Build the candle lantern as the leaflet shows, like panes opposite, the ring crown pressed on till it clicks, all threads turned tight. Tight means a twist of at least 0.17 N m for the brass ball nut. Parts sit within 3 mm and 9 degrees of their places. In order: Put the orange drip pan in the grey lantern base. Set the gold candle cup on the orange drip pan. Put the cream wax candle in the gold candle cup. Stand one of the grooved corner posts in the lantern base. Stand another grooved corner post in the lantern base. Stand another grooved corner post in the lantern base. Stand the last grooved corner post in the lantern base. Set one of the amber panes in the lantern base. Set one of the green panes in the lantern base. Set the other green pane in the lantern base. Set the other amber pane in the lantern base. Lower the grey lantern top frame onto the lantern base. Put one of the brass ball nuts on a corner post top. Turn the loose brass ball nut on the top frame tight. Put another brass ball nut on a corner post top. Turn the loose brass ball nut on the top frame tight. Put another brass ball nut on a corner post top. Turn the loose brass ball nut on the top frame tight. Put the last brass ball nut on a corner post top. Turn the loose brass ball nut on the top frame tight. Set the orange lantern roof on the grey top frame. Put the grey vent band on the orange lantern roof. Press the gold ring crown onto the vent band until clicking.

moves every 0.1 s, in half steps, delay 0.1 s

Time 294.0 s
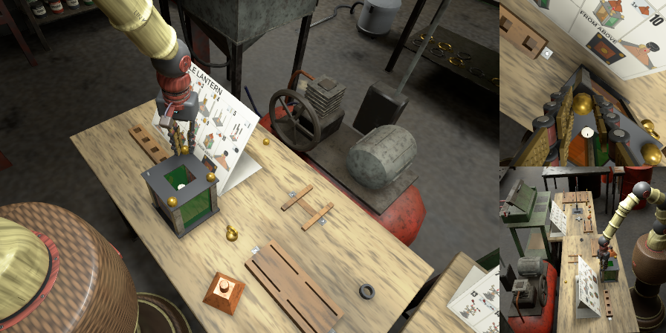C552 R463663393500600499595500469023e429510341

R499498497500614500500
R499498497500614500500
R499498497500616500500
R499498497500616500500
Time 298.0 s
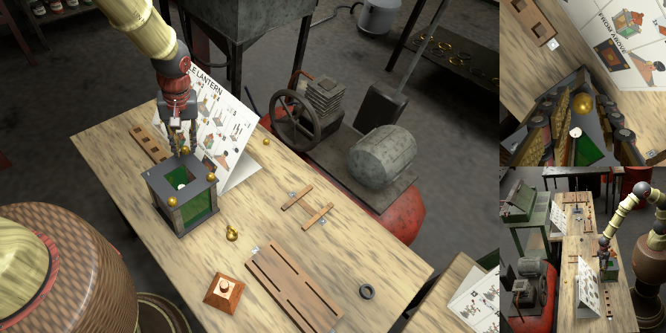C552 R462664393500600499594500535031e429510341

R501498498500384500500
R502498496500384500500
R502496496500384500500
R499496497502384501500
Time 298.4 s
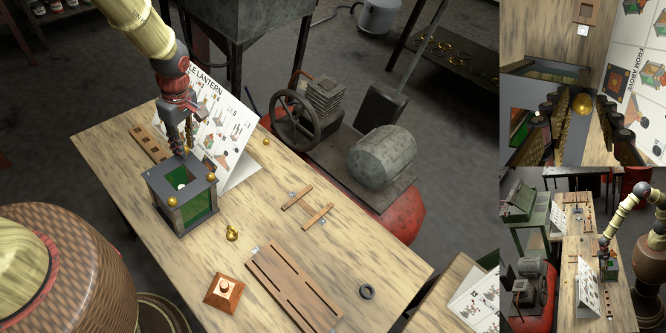C552 R463664393501600499539500592031e429510341

R499496497502384501500
R501496498500384500500
R501496498500382500500
R501496498502390501489
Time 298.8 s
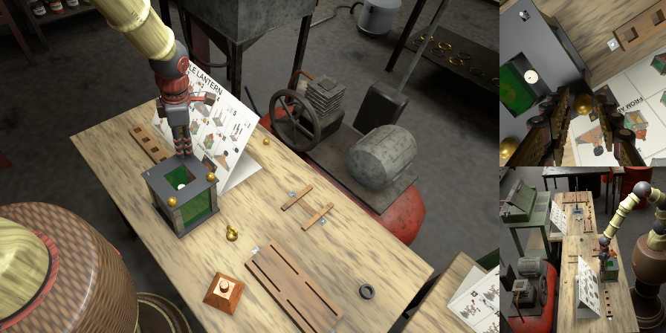C552 R462664393501600500460501592031e429509340

R500498496502426501500
R500498496500474500500
R499498497500536500500
R499496497500586500500
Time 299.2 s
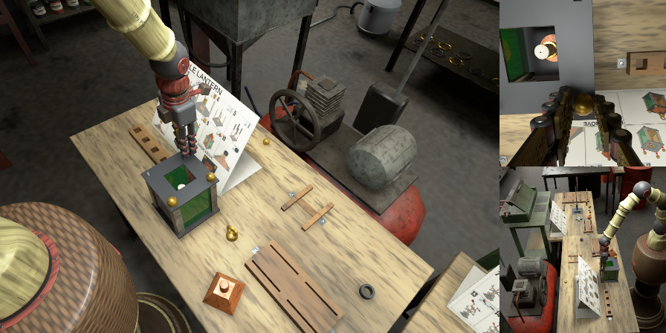C552 R462664393501600501440500580023e429509340

R501496498500612500500
R501496498500618500500
R501496498500618500495
R499496497500618500500
